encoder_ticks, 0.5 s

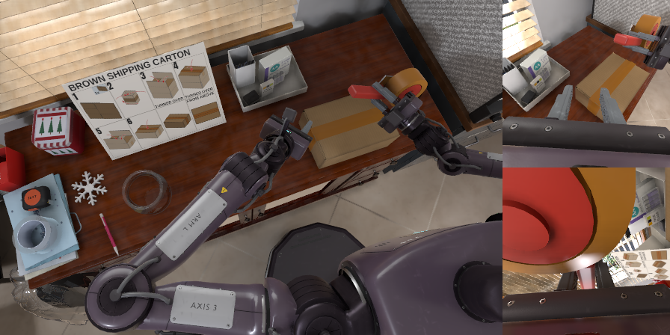R joints 19 68 -66 118 38 -1 -11, 528 -164 260, 88 48 4, -19 44 -88, 22. L joints 112 71 -122 134 -22 -10 -86, 477 82 314, 54 -63 -56, -76 -65 0, 40. Torso joints 763. Base. Camera 189 297 1065, 26 -8 -96, -28 -96 0
2262,2819,1293,3388,2480,2036,1926,22,3324,2851,664,3568,1803,1930,1075,40,763,0,0,2048

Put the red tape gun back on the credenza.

2322,2907,1345,3395,2241,1925,2171,0,3324,2851,665,3567,1802,1930,1075,40,763,0,0,2048
